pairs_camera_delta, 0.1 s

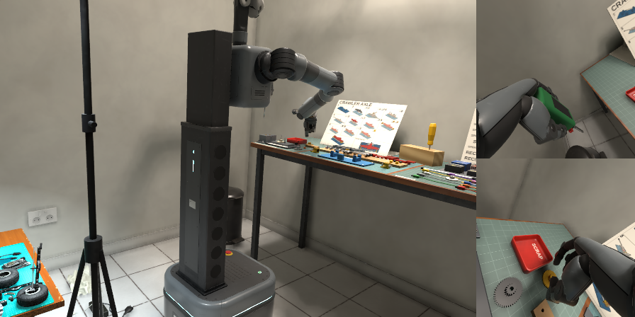R 401 -129 2047, -2 96 29, 31 -27 91, 12, tips 17 26 108, 26 66 109, 6 44 75, -13 40 67. L 179 -403 2228, -5 98 21, -70 11 -71, 36, tips 16 -18 123, 26 -70 124, 6 -70 125, -16 -87 121. Base. Camera 1135, 5 -98 -21

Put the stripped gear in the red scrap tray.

R: position x=-45 y=-14 z=-20 rotation rx=-0.1 ry=-0.1 rz=+0.2 grip=+1 thumb thumb_x=+0 thumb_y=+0 thumb_z=+0 index index_x=+1 index_y=+0 index_z=+0 middle middle_x=+0 middle_y=+0 middle_z=+0 ring ring_x=+0 ring_y=+0 ring_z=+0 | L: position x=+0 y=-1 z=-1 rotation rx=+0.1 ry=+0.0 rz=+0.0 grip=-15 thumb thumb_x=+6 thumb_y=-37 thumb_z=-12 index index_x=-2 index_y=+24 index_z=-8 middle middle_x=+0 middle_y=+15 middle_z=-6 ring ring_x=+0 ring_y=+0 ring_z=+0 | base forward=+0 left=+0 turn_left=+0.0
